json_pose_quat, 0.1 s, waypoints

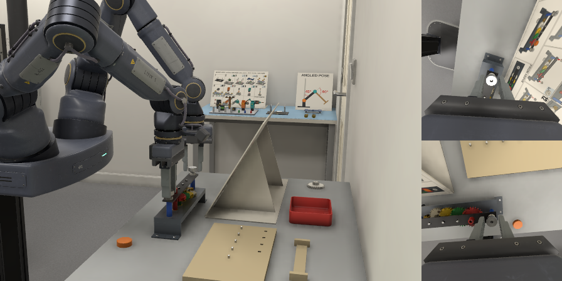R 430 -113 891, 0 -1 -100, -1 -100 1, 31. L 430 110 893, 0 0 -100, 98 21 0, 31. Base. Camera 782 -1205 1257, -22 95 -21, 97 22 1
{"right": {"position": [0.430, -0.113, 0.891], "rotation": [0.003, 1.000, -0.005, -0.002], "gripper": 0.031}, "left": {"position": [0.430, 0.110, 0.893], "rotation": [0.001, -0.630, -0.776, 0.001], "gripper": 0.031}, "base": [0.000, 0.000, 0.000]}

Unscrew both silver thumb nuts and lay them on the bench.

{"right": {"rotation": [0.002, 0.939, -0.343, -0.002]}, "left": {"position": [0.430, 0.110, 0.892], "rotation": [-0.002, -0.856, -0.517, 0.000]}}
